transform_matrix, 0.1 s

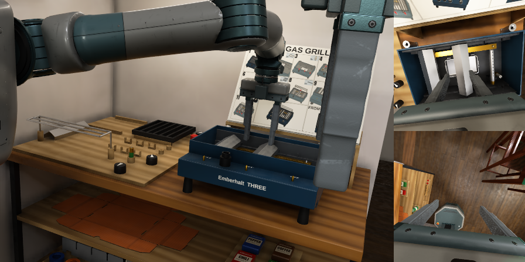R 668 -95 361, 0 0 -100, 0 -100 0, 128. L 518 630 150, 0 1 -100, 99 -13 0, 62. Base. Camera 644 -469 468, -26 92 -27, 95 29 8
right matrix: 1.000 0.000 -0.003 0.668 0.000 -1.000 -0.001 -0.095 -0.003 0.001 -1.000 0.361; gripper: 0.128
left matrix: 0.131 0.991 0.002 0.518 0.991 -0.131 0.013 0.630 0.013 0.000 -1.000 0.150; gripper: 0.062
base: 0.000 0.000 0.000

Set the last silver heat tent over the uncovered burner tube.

right matrix: 1.000 0.000 -0.001 0.668 0.000 -1.000 0.000 -0.095 -0.001 0.000 -1.000 0.361
left matrix: 0.130 0.992 0.000 0.462 0.991 -0.130 0.012 0.641 0.012 -0.002 -1.000 0.172
